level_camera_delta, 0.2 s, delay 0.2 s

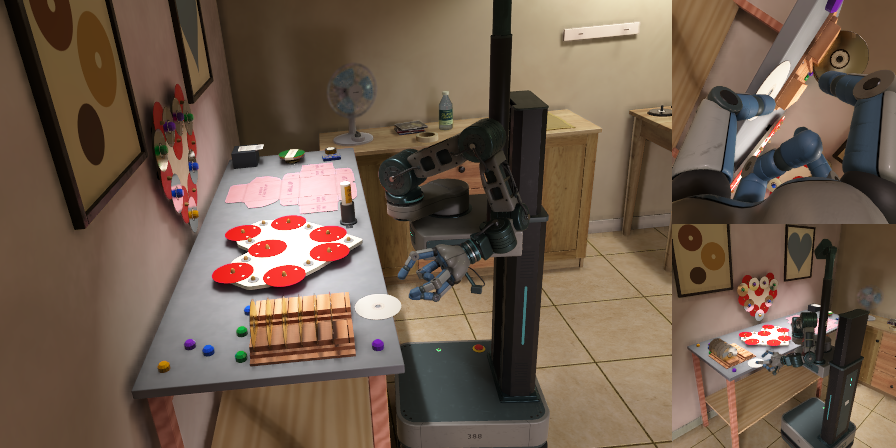R 122 748 1244, -91 35 -21, -39 -90 18, 38, tips 0 -27 157, 62 0 157, 0 31 158, 24 0 98. Base. Camera 793, -4 41 91, 100 9 0

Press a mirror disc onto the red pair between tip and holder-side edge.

R497551500525495522496t500500500i499500500m500496499r500500500 B500500500
